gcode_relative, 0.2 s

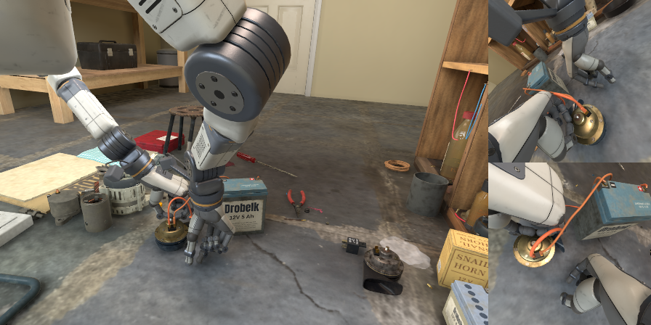R 258 3 27, -45 -19 -87, 76 43 -48, 10, tips 15 29 125, 15 64 125, 6 44 74, -10 40 66, -21 39 59. L 248 128 46, 6 -1 -100, -94 35 -6, 0, tips 18 -37 105, 20 -53 106, 6 -44 70, -10 -41 62, -21 -40 56. Camera 116 -474 441, 43 83 -37, 89 -44 4

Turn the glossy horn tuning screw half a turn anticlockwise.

T1 G91 G1 X0.0 Y0.0 Z0.0 A0.0 B0.0 C0.0 S9.6
T2 G91 G1 X-0.6 Y0.0 Z-0.2 A-0.4 B0.2 C-7.2 S0.0
